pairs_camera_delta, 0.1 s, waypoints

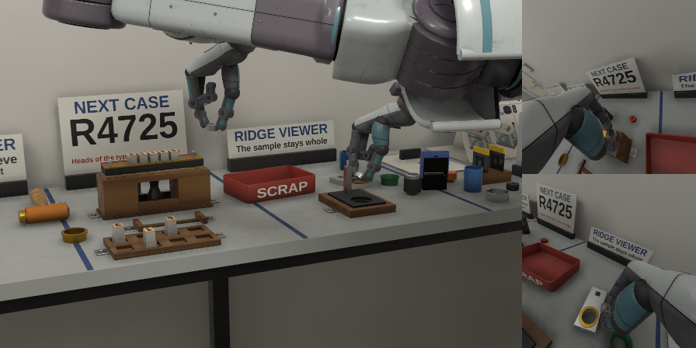R 224 -6 1733, -24 97 8, -57 -21 79, 9, tips 21 36 153, 24 77 154, 9 54 90. L -97 -108 1559, -2 97 26, 90 13 -42, 8, tips 21 -38 153, 24 -77 154, 9 -56 78. Base. Camera 1240, -1 -97 -24

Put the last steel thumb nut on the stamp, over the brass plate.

R: position x=+1 y=-1 z=+0 rotation rx=+0.0 ry=-0.5 rz=-0.1 grip=-9 thumb thumb_x=+1 thumb_y=+10 thumb_z=-3 index index_x=+1 index_y=-10 index_z=-3 middle middle_x=+0 middle_y=+0 middle_z=-4 | L: position x=+0 y=+1 z=+0 grip=-8 thumb thumb_x=+1 thumb_y=-10 thumb_z=-3 index index_x=+1 index_y=+9 index_z=-2 middle middle_x=+0 middle_y=+0 middle_z=+0
